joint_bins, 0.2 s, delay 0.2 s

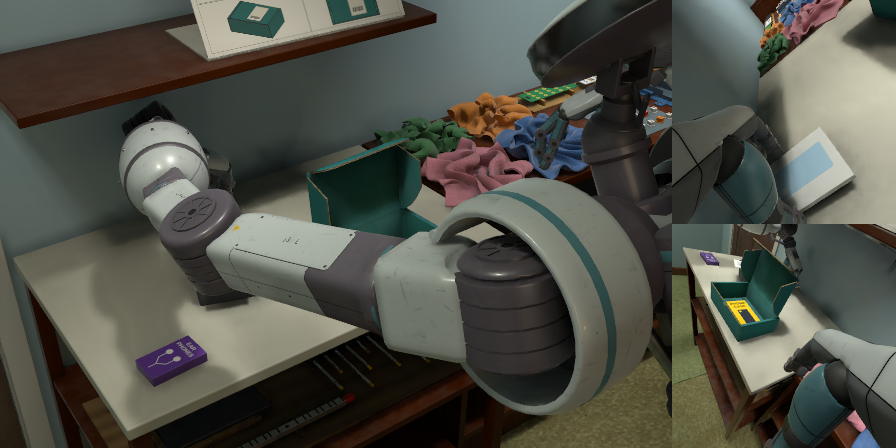R joints 31 57 23 122 86 -95 -10, 524 -433 981, -13 7 -99, 79 61 -6, 119, tips 21 -14 152, 30 125 155, 5 130 154. L joints 104 19 -67 39 97 -64 -70, 1005 124 848, 17 4 -98, -23 97 0, 51, tips 21 -9 154, 22 -106 155, 9 -56 78. Torso joints 401. Base. Camera -398 752 1732, 71 -48 -52, -57 -82 -2

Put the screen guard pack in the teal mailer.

128 128 128 128 128 128 128 255 128 128 128 128 128 128 128 128 128 127 140 120 158 106 143 180 78 128 128 128 128 128 128 128 128 128 128 128 128 128
